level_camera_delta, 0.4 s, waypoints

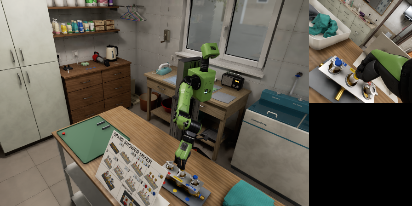R 178 797 787, 0 100 0, -57 0 -82, 0, tips 15 42 124, 23 50 125, 6 49 125, -10 40 65. Base. Camera 1775, 2 47 88, 100 -3 0

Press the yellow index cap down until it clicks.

R500506500500501500500t500503500i499498499m500499500r500500496
